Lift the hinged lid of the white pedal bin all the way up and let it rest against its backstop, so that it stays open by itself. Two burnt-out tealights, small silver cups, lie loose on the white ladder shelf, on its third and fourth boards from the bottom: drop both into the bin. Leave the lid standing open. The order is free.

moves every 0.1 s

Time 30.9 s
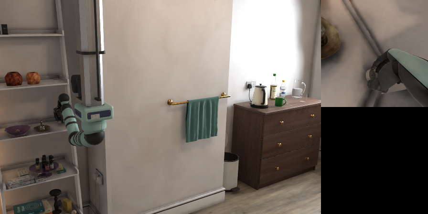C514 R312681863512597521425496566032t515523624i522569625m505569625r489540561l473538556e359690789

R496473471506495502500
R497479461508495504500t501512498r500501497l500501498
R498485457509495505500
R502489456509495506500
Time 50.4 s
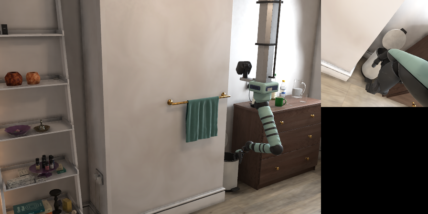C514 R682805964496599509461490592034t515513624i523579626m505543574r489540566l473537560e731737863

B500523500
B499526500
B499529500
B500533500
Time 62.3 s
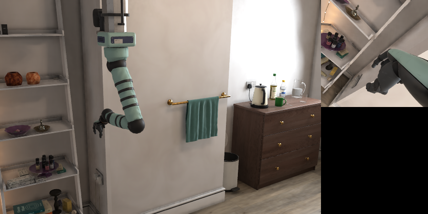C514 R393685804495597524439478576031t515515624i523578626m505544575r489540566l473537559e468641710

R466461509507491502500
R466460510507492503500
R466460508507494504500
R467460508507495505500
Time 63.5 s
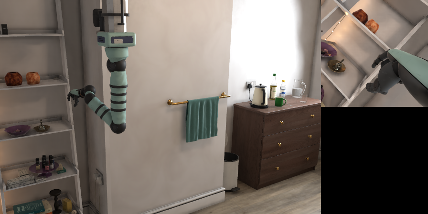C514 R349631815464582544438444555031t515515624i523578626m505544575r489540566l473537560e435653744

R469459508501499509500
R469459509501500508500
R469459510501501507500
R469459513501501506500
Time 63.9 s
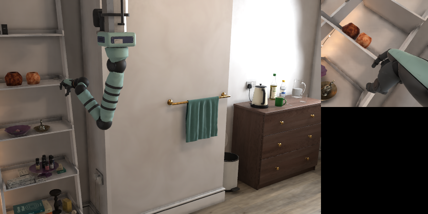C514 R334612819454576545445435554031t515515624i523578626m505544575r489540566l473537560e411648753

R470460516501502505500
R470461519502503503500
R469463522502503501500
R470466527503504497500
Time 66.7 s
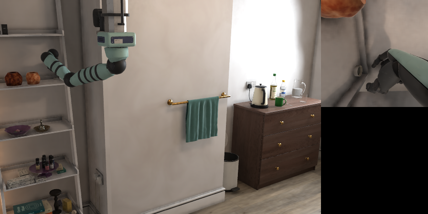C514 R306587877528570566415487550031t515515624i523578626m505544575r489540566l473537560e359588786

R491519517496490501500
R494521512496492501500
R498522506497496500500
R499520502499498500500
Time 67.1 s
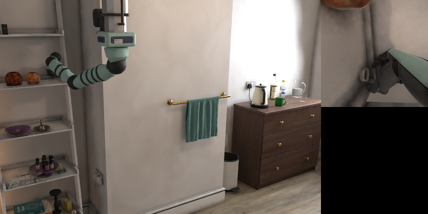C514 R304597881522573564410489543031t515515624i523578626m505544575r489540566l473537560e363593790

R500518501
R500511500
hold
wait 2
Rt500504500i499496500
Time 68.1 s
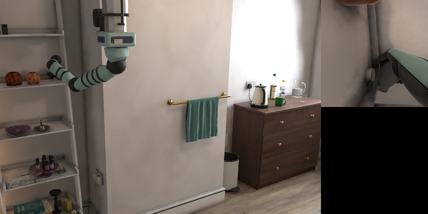C514 R304600881521573564410489542021t515521625i523571626m505544574r489540566l473537560e365597790

Rt501510498i499490497m500500497r500500497
R500494500t500511498i499489497m500500497l500500497
R500482500t501512498i499489497m500500497r500500497
R499474495500500504500m500500497r500500497l500500498
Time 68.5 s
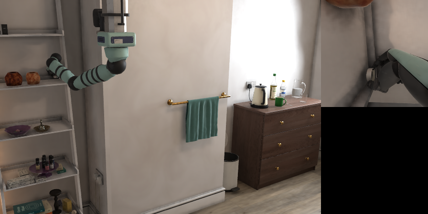C514 R304595881521573565410488542019t514523624i522569625m505544571r489540562l473537557e364595790

R497474485499501510500m500500497l500500498
R497480477498502514500m500500497r500500497l500500498
R497485474498502516500
R499490473497502517500m500500497r500501497l500501498
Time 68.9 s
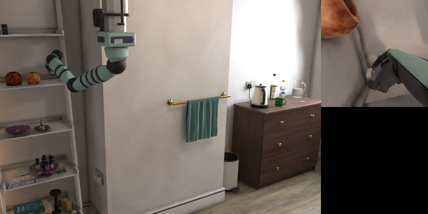C514 R302588872508577563415472544019t514523624i522569625m505544567r489540559l473537555e363597786

R501491472497502517500
R503491472497501517500m500500497r500501498l500501498
R503493470497500517500
R506494470496499517500
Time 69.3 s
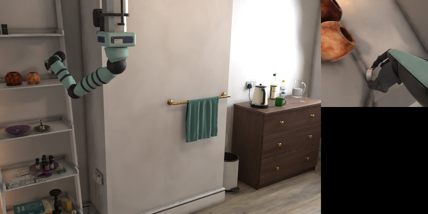C514 R303584857484580559427451547019t514523624i522569625m505544564r488542557l473539552e365607780

R508495469496499517500m500501498r500501499l500501499
R512497468496499517500
R516501466496498517500
R520507464496498516500
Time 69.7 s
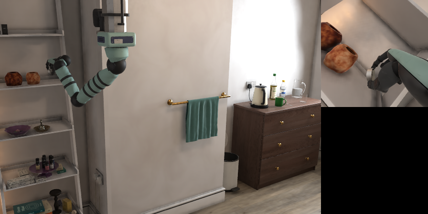C514 R307582844465576554439437549019t514523624i522569625m505545562r488543556l472539552e371618773

R525515462496497515500
R528522463497497512500
R530529468497498508500
R529533472497498504500
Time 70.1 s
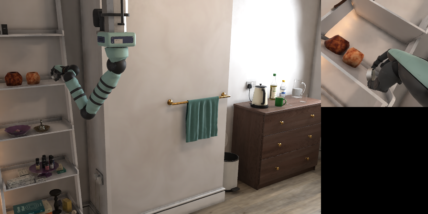C514 R320593826448571548450430551019t514523624i522569625m505545562r488543556l472539552e388636763

R530537476498498500500
R530539480499498497500
R530540484499499496500
R530540487499500495500
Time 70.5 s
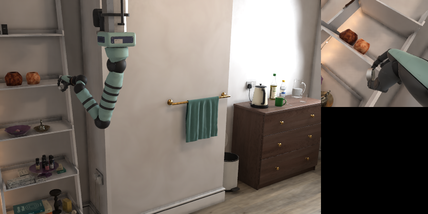C514 R332608819450573545447432551019t514523624i522569625m505545562r488543556l472539552e412649753

R530541489499500493500
R530541491499500492500t503512498l500501499
R530541493498500491500
R531542494497500491500
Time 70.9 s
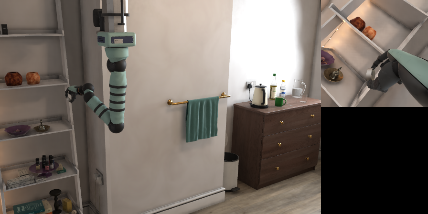C514 R347629814460581544438441553019t515523624i522569625m505545562r488543556l472540551e434653745

R530541494497501491500
R531541494497502491500
R530540495497502492500
R532542495496502492500
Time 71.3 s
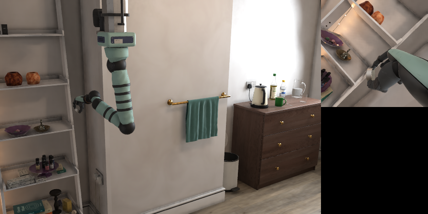C514 R362647812472587540433452557019t515523624i522569625m505545562r488543556l472540551e452651735

R532541495496502492500
R532540494495503493500
R532540494494504494500
R532540493494505494500
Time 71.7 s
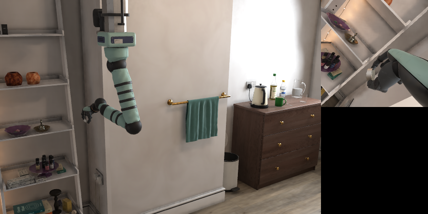C514 R376665809484593534432464564019t515523624i522569625m505545562r488543556l472540551e463647723

R532539493494506495500
R533539492493507496500
R533540491492507497500
R533539491492509498500
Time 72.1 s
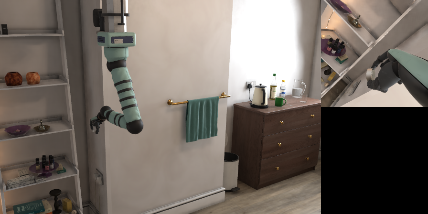C514 R391683805492597525438476574019t515523624i522569625m505545562r488543556l472540551e466642710

R532539490492511499500
R533538490492512499500
R533538489492513500500
R530533489493513501500
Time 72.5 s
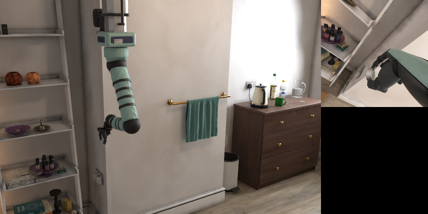C514 R406700799496599514453486587019t515523624i522569625m505545562r488543556l472540551e462638699

R522525491494511501500
R514516495496507501500
R506506499
R501501499
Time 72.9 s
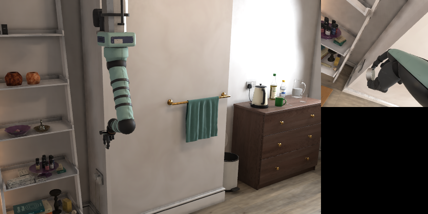C514 R411706797496599509461490591019t515523624i522569625m505545562r488543556l472540551e456637694

hold
hold
R500501500
R501503500
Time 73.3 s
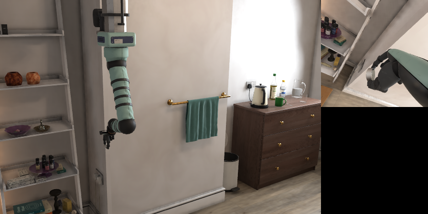C514 R411706797496599509461490591019t515523624i522569625m505545562r488543556l472540551e456637694

R500506500e499506499
R499509500e502511500
R500512501e501514500
R500515500e500516499
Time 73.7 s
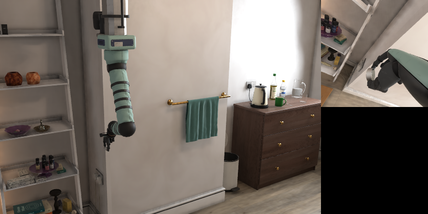C514 R411711797496599510461490591019t515523624i522569625m505545562r488543556l472540551e456641694

R500518500e500519499
R500521500e500520500
R500524500e500520501
R500524500e500520501
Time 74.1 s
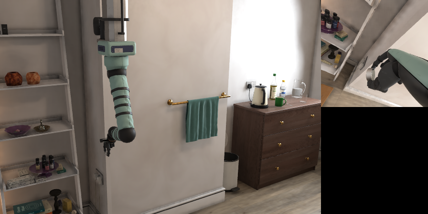C514 R411720797496599509461490591019t515523624i522569625m505545562r488543556l472540551e456650694

R500522500e500520500
R500521500e500520500
R500520500e500520500
R500520500e500520500
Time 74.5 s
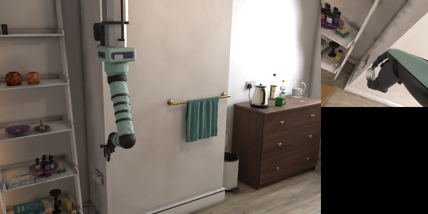C514 R411730797496599510461490591019t515523624i522569625m505545562r488543556l472540551e456659695

R500518500e500520499
R500519500e500520499
R500521500e500520500
R500520500e500520500
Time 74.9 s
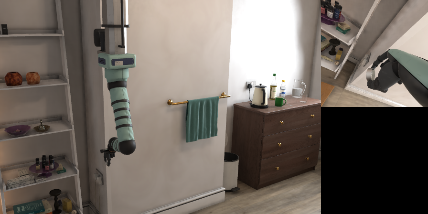C514 R411739797496599510461490591019t515523624i522569625m505545562r488543556l472540551e456668695

R500520500t501512497i499490498e500520500
R500520500e500520500
R500519500e500520500
R500520500e500520500
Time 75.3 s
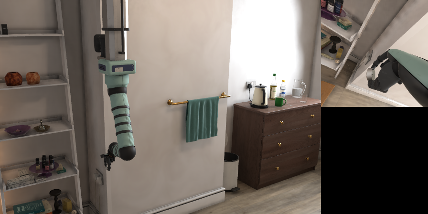C514 R411748797496599510461490591019t514524624i523570626m505545562r488543556l472540551e456676695

R500521500e500520500
R500520500e500520500
R500519500e501520500
R500519500e501520499
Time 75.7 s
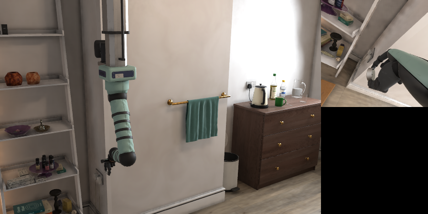C514 R411757797496599510461490591019t514524624i523570626m505545562r488543556l472540551e456685695

R500521500e500520500
R500521500e500520500
R500519500e500520500
R500518500e500520499
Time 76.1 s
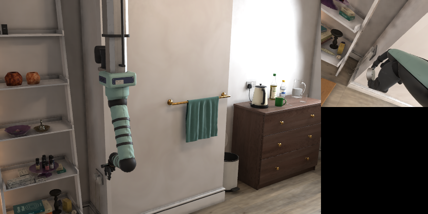C514 R411765797496599510461490591019t514524624i523570626m505545562r488543556l472540551e456694695

R500521500e500520500
R500521500e500520500
R500520500e500520500
R500519500e500520499
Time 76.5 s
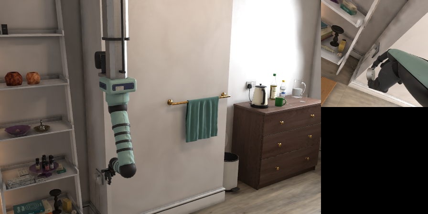C514 R411774797496599510461490591019t514524624i523570626m505545562r488543556l472540551e456703695

R500520500e500520499
R500520500e500520500
R500520500e500520500
R500519500t503511498i499488497e500520500
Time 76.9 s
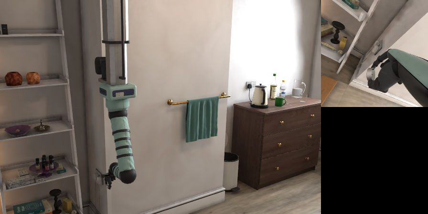C514 R411784797496599510461490591019t514524624i523570626m505545562r488543556l472540551e456712695

R500520500e500520500
R500521500e500520500
R500520500e500520500
R500519500e500520500
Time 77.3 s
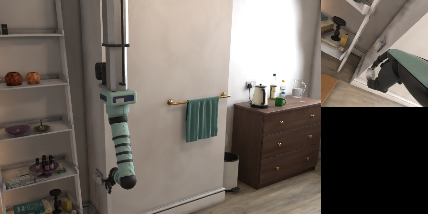C514 R411793797496599510461490591019t515524624i523570626m505545562r488543556l472540551e456721695

R500520500e500520500
R500520500e500520500
R500519500e500520500
R500517500e500519499
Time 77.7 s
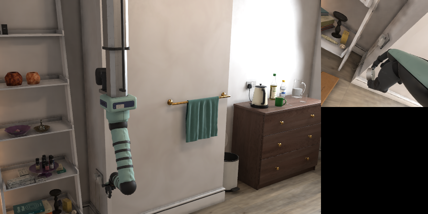C514 R411802797496599510461490591019t515524624i523570626m505545562r488543556l472540551e456730695

R500514500e500518498
R500510500e500514499
R500507500e501509499
R500504500
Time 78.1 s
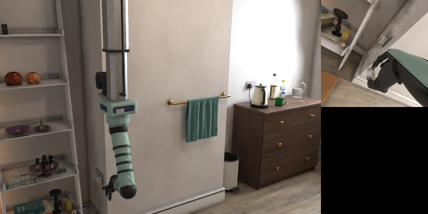C514 R411806797496599510461490591019t515524624i523570626m505545562r488543556l472540551e456736694

hold
R500501500
hold
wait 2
B500498500
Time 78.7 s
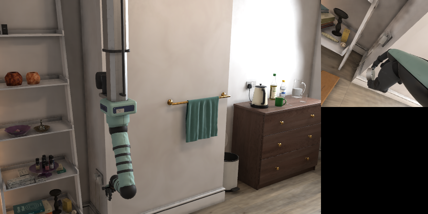C514 R411806797496599510461490591019t515524624i523570626m505545562r488543556l472540551e456737694

B500495500
B500491500
B500487500
B501484500
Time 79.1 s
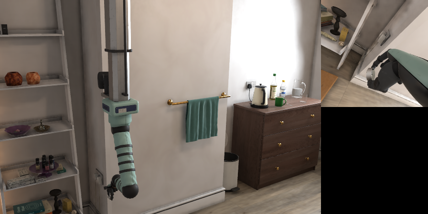C514 R415806799496599510461490591019t515524624i523570626m505545562r488543556l472540551e459737696

B501480501
B500476501
B500473500
B501469500
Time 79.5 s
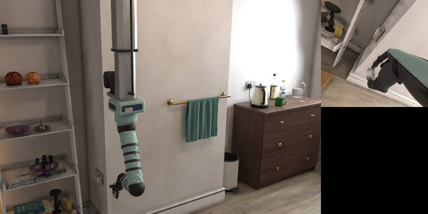C514 R424806805496599509460490591019t515524624i523570626m505545562r488543556l472540551e468737701

B501466501
B501462501
B501459501
B501456501
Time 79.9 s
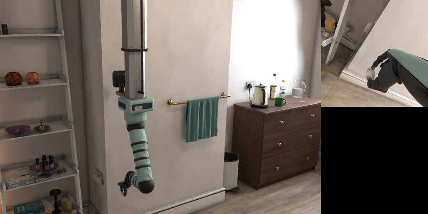C514 R438806814496599510460490591019t515524624i523570626m505545562r488543556l472540551e482737710

B501453501
B501450500
B501448500
B501445501
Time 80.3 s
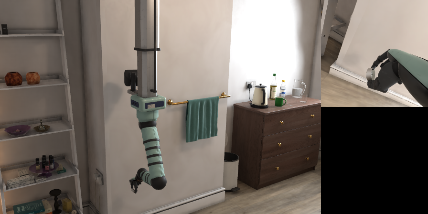C514 R457806826496599510460490591019t515524624i523570626m505545562r488543556l472540551e501737722

B502442501
B502440501
B501438501
B501436501
